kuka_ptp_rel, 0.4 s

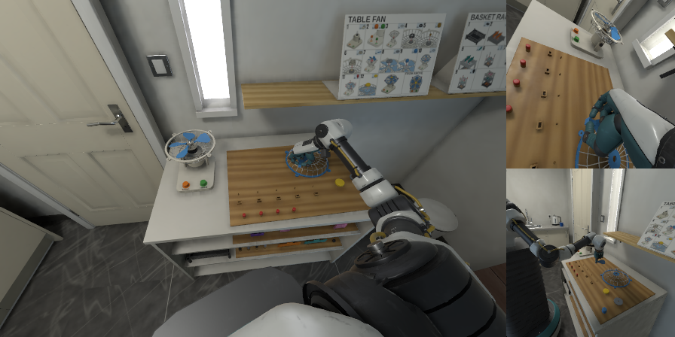R joints 15 51 90 71 -78 -40, 461 -459 132, -5 -6 -100, 77 64 -8, 1, tips 17 35 106, 18 58 107, 6 45 63, -10 43 56, -22 42 51. Torso joints 384. Base. Head -26 47. Camera 71 -41 705, 60 -30 -74, -44 -90 0

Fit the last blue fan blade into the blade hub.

PTP_REL {A1 1.08, A2 -4.47, A3 3.60, A4 -13.30, A5 0.00, A6 18.47}
GRIP(0.0)
